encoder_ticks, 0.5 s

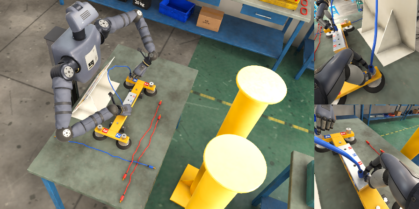R joints 37 52 -69 121 61 -41 29, 367 -55 936, -30 36 -88, 76 65 0, 0, tips 11 45 121, 18 55 125, 6 43 71, -10 41 63, -22 39 57. L joints 71 71 -106 107 123 -65 -69, 282 273 926, -47 3 -88, 8 100 -1, 3, tips 15 -35 124, 16 -62 125, 6 -44 72, -10 -41 64, -21 -40 58. Torso joints 802. Base. Camera 838 -1128 2478, -14 61 -78, 93 35 11
2471,2641,1260,3427,2740,1577,2380,0,11,45,121,18,55,125,6,43,71,-10,41,63,-22,39,57,2851,2860,836,3267,3449,1307,1267,3,15,-35,124,16,-62,125,6,-44,72,-10,-41,64,-21,-40,58,802,0,0,2048

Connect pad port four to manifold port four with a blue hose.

2475,2636,1258,3426,2740,1566,2381,16,14,24,124,16,68,126,6,43,74,-10,41,66,-22,39,59,2852,2858,836,3266,3445,1306,1272,15,15,-26,124,15,-68,125,6,-44,73,-10,-41,66,-21,-39,59,802,0,0,2048
